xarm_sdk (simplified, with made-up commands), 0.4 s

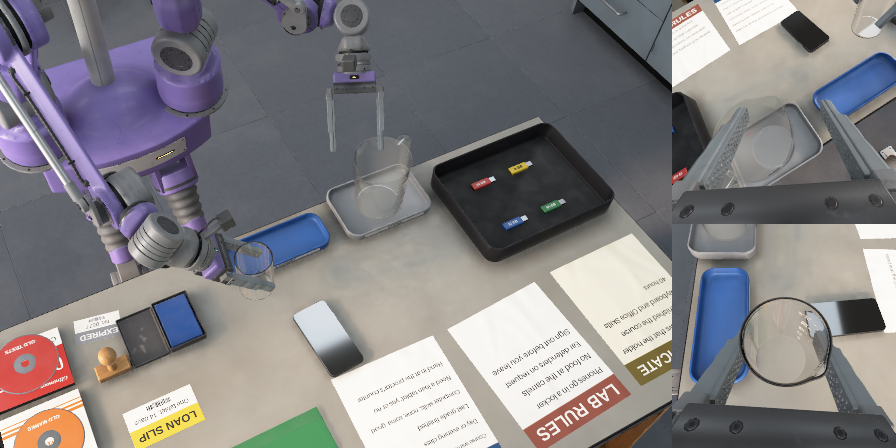R 467 109 113, 10 70 -71, 99 -13 0, 69. L 344 373 201, 65 -28 -71, -46 -88 -8, 80. Camera 1191 -144 1302, -51 29 -81, 46 89 2
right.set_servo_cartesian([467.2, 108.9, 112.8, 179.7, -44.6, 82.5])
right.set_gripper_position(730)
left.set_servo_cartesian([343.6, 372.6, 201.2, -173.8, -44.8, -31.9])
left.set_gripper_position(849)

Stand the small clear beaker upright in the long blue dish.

right.set_servo_cartesian([397.0, 170.0, 109.7, 179.9, -44.6, 82.6])
right.set_gripper_position(667)
left.set_servo_cartesian([343.7, 372.6, 201.5, -173.7, -44.9, -31.9])
